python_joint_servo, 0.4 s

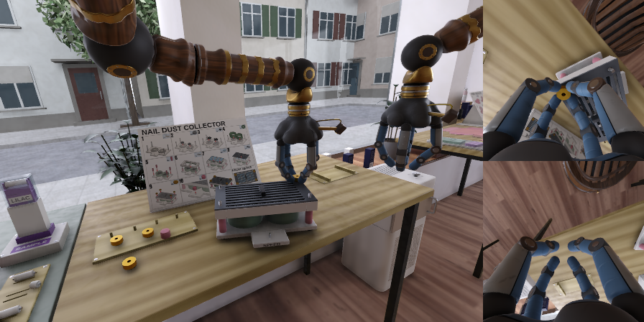R joints 102 94 -129 138 61 -62 23, 314 -477 147, 0 0 -100, 94 33 0, 30, tips 0 -25 178, 25 0 179, 0 25 178, -25 0 179. L joints -3 67 -97 91 67 -84 89, 481 -237 115, 0 0 -100, -99 14 0, 22, tips 0 21 178, 21 0 178, -1 -21 178, -21 1 179. Torso joints 481. Base. Camera 8 219 378, 83 -47 -31, -51 -86 -6
right.servo_j([1.774, 1.633, -2.246, 2.408, 1.071, -1.088, 0.399])
right.gripper.move(0.030)
right.move_thumb(0.000, -0.025, 0.178)
right.move_index(0.025, 0.000, 0.179)
right.move_middle(0.000, 0.025, 0.178)
right.move_ring(-0.025, 0.000, 0.179)
left.servo_j([-0.059, 1.174, -1.695, 1.583, 1.165, -1.461, 1.551])
left.gripper.move(0.022)
left.move_thumb(0.000, 0.021, 0.178)
left.move_index(0.021, 0.000, 0.178)
left.move_middle(-0.001, -0.021, 0.178)
left.move_ring(-0.021, 0.001, 0.179)
torso.move(0.481)
base.move(0.000, 0.000, 0.000)

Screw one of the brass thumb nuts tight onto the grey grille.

right.gripper.move(0.031)
right.move_middle(0.001, 0.024, 0.178)
left.servo_j([-0.070, 1.249, -1.771, 1.584, 1.237, -1.382, 0.796])
left.gripper.move(0.007)
left.move_thumb(0.000, 0.009, 0.172)
left.move_index(0.007, 0.002, 0.171)
left.move_middle(0.000, -0.005, 0.169)
left.move_ring(-0.004, -0.001, 0.170)
